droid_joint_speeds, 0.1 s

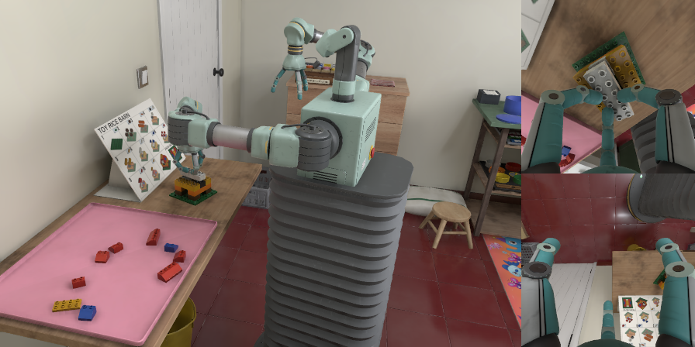R joints -14 108 41 114 -113 134 97, 327 -428 331, 0 0 -100, 35 94 0, 142, tips 0 -82 147, 71 41 147, -71 41 147. L joints 91 9 -97 75 -119 101 -64, 551 -2 95, 1 0 -100, -16 -99 0, 22, tips 0 23 133, 15 -9 133, -15 -9 132. Torso joints 396. Base. Camera -251 1230 777, 36 -83 -42, -91 -41 3

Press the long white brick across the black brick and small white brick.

[0.00, 0.00, 0.00, 0.00, 0.00, 0.00, 0.00, 0.00, 0.000, 0.000, 0.000, 0.000, 0.000, 0.000, 0.000, 0.000, 0.000, -0.03, -0.03, -0.01, -0.06, -0.01, -0.03, -0.02, 0.95, 0.000, 0.000, 0.000, 0.000, 0.000, 0.000, 0.000, 0.000, 0.000, 0.000, 0.000, 0.000, 0.00]
